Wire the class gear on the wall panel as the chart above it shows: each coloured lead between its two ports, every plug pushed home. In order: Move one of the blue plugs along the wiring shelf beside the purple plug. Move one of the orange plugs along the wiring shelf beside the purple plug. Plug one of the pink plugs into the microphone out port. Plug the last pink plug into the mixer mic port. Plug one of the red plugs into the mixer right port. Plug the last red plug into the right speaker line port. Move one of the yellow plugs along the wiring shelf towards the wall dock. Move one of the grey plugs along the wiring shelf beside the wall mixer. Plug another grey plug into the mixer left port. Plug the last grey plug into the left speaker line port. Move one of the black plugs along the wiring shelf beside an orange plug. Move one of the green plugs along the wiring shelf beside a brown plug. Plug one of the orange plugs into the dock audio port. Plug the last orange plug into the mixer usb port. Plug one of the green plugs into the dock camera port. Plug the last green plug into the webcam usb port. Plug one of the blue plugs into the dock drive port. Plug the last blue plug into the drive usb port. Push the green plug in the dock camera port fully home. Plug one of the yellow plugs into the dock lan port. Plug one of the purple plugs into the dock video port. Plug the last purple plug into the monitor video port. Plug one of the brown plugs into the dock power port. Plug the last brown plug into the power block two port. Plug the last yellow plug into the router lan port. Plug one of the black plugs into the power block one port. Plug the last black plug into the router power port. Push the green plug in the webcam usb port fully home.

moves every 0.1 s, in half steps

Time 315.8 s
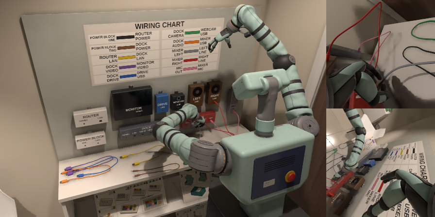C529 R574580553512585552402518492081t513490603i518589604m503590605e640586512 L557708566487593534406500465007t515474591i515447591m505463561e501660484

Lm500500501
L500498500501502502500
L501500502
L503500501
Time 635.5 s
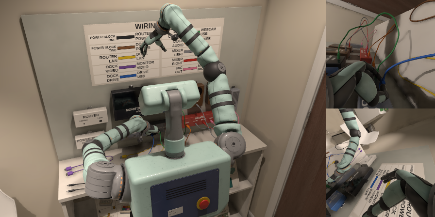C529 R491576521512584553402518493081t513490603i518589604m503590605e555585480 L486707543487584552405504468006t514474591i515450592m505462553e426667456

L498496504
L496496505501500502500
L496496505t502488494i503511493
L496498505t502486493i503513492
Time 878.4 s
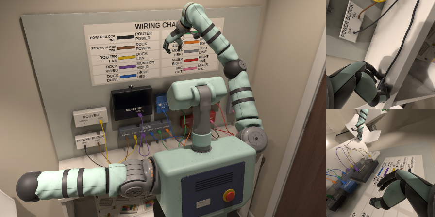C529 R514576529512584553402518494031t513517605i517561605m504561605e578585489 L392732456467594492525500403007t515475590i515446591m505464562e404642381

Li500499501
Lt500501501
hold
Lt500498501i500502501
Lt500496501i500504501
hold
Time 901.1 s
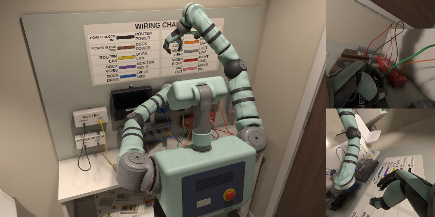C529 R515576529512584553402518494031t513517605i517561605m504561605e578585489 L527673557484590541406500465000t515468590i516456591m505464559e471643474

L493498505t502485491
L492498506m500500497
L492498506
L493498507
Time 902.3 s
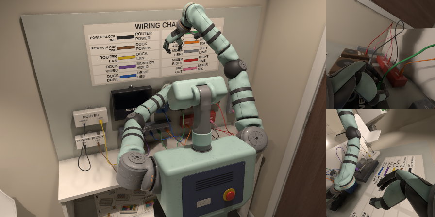C529 R514576529512584553402518494031t513517605i517561605m504561605e578585489 L527673558484590541406500465011t514477592i514445592m506463557e471643474

L497494495t497521502i497475501m500500505
L500486490i499489499m500500505
L503476486t501504499
L505466479t501501499i500501500
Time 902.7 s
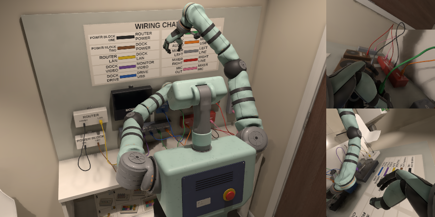C529 R514576529512584553402518494031t513517605i517561605m504561605e578585489 L528670556485590541406500465034t513492592i513429592m506463562e470642474

L502456472
L495442457
L489432442503500501500e449462489
L482426432
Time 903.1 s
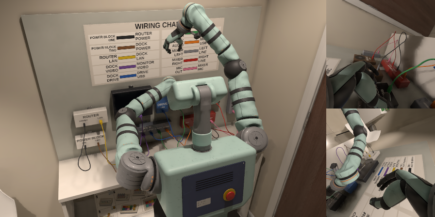C529 R515576529512584552402518494031t513517605i517561605m504561605e578585489 L527657546484589543406500465033t513492592i513429592m506463562e462636472

L476426427
L463432426501500502500
L449440426503500501500
L437448427501500502500
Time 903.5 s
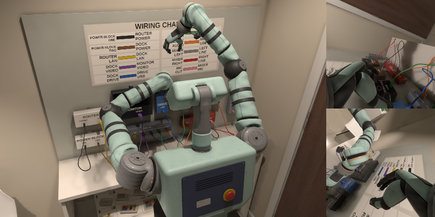C529 R515576529512584553402518494031t513517605i517561605m504561605e578585489 L519645532484588545406501465033t513492592i513429592m506463562e447628466

L434452429501500502500
L432454430501502502500
L434454429501502502500
L441460436501500502500
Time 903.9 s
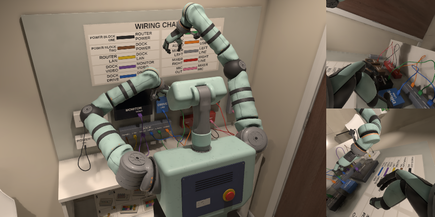C529 R514576529512584553402518494031t513517605i517561605m504561605e578585489 L503634516483586548406501465033t513492592i513429592m506463562e432622455

L453466450
L474480472
L493492490
hold
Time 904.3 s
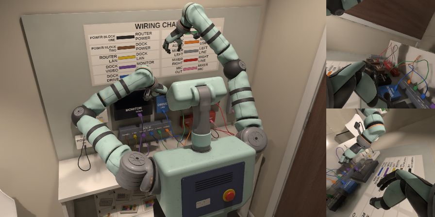C529 R514576529512584553402518494031t513517605i517561605m504561605e578585489 L497631510483586547406500465033t513492592i513429592m506463562e426620449

hold
hold
hold
hold
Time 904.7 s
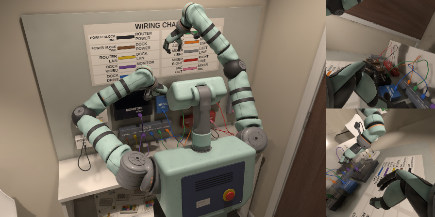C529 R514576529512584553402518494031t513517605i517561605m504561605e578585489 L498631511483587547406500465033t513492592i513429592m506463562e426620449

hold
hold
hold
L502498499
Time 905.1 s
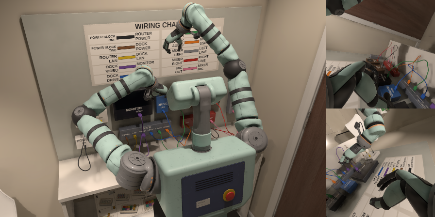C529 R514576529512584553402518494031t513517605i517561605m504561605e577585489 L498631511483587547406500465033t513492592i513429592m506463562e426620449

hold
hold
hold
hold
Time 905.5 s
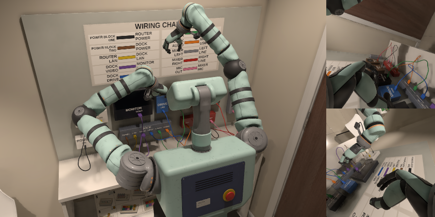C529 R514576529512584553402518494031t513517605i517561605m504561605e578585489 L498631511483587547406500465033t513492592i513429592m506463562e426620449

done
